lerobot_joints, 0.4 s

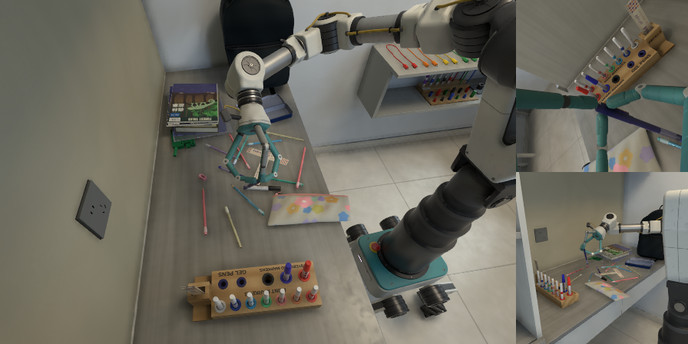R joints 54 58 -59 95 -56 58 -83, 552 -79 192, 9 85 -51, 16 -52 -84, 13, tips 0 -12 167, 12 6 167, -12 7 167. Torso joints 308. Base. Camera 622 250 697, -12 -60 -79, -97 23 -3
{"j1.pos": 54.3, "j2.pos": 58.3, "j3.pos": -58.7, "j4.pos": 94.9, "j5.pos": -56.2, "j6.pos": 57.7, "j7.pos": -82.7, "grip.pos": 8, "thumb_x.pos": 0.0, "thumb_y.pos": -12.5, "thumb_z.pos": 167.3, "index_x.pos": 11.6, "index_y.pos": 6.5, "index_z.pos": 167.1, "middle_x.pos": -11.7, "middle_y.pos": 6.9, "middle_z.pos": 167.2, "t1.pos": 308.2, "forward.pos": 0.0, "left.pos": 0.0, "turn_left.pos": 0.0}

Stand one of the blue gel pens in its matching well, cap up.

{"j1.pos": 44.1, "j2.pos": 33.1, "j3.pos": -53.6, "j4.pos": 74.5, "j5.pos": -37.4, "j6.pos": 52.3, "j7.pos": -91.7, "grip.pos": 6, "thumb_x.pos": 0.0, "thumb_y.pos": -11.5, "thumb_z.pos": 166.3, "index_x.pos": 9.7, "index_y.pos": 6.1, "index_z.pos": 166.3, "middle_x.pos": -9.8, "middle_y.pos": 6.5, "middle_z.pos": 166.2, "t1.pos": 308.2, "forward.pos": -0.1, "left.pos": 0.0, "turn_left.pos": 0.0}
